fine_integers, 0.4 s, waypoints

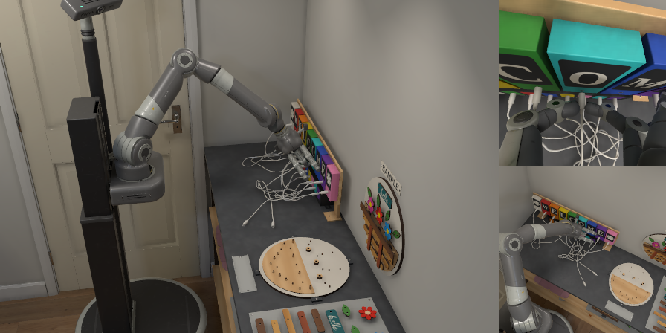R 762 68 978, 57 -8 -82, 0 -100 10, 7, tips 0 -17 158, 30 126 156, 0 13 161, -30 126 156. Base. Camera 215 -1890 2144, 13 85 -50, 99 -16 -1
76180,6844,97845,29054,422,9159,720,0,-1728,15797,3034,12577,15587,0,1322,16122,-3034,12550,15600,0,0,0

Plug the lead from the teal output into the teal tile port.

76404,6938,97165,28596,216,10612,2171,0,-2428,15797,3034,12522,15626,0,2108,15993,-3034,12451,15699,-13,0,3
